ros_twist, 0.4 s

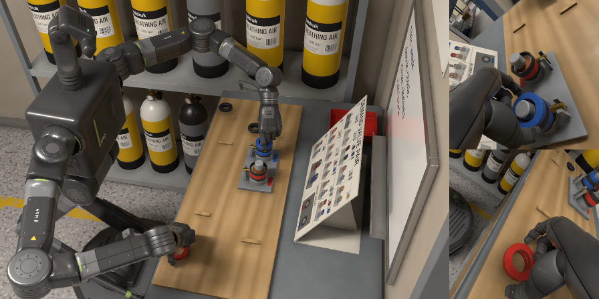R 362 -254 854, 0 0 -100, 5 100 0, 49, tips 15 3 125, 15 91 125, 6 43 74, -10 40 66, -21 39 60. L 547 178 916, 0 0 -100, -18 98 0, 31, tips 17 -16 124, 14 -79 125, 7 -45 63, -10 -43 56, -22 -42 51. Base. Camera 735 -979 2049, -19 68 -70, 97 23 -5

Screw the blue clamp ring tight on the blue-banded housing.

right_twist: {linear: {x: 0.000, y: 0.000, z: 0.000}, angular: {x: 0.00, y: 0.00, z: 0.00}}
right_gripper: {position: 0.050}
right_thumb: {thumb_x: 0.000, thumb_y: 0.000, thumb_z: 0.000}
right_index: {index_x: 0.000, index_y: 0.000, index_z: 0.000}
right_middle: {middle_x: 0.000, middle_y: 0.000, middle_z: 0.000}
right_ring: {ring_x: 0.000, ring_y: 0.000, ring_z: 0.000}
right_little: {little_x: 0.000, little_y: 0.000, little_z: 0.000}
left_twist: {linear: {x: 0.000, y: 0.000, z: -0.009}, angular: {x: 0.00, y: 0.00, z: -0.20}}
left_gripper: {position: 0.016}
left_thumb: {thumb_x: -0.004, thumb_y: -0.002, thumb_z: 0.000}
left_index: {index_x: 0.000, index_y: 0.000, index_z: 0.000}
left_middle: {middle_x: 0.000, middle_y: 0.000, middle_z: 0.000}
left_ring: {ring_x: 0.000, ring_y: 0.000, ring_z: 0.000}
left_little: {little_x: 0.000, little_y: 0.000, little_z: 0.000}
cmd_vel: {linear: {x: 0.000, y: 0.000}, angular: {z: 0.000}}
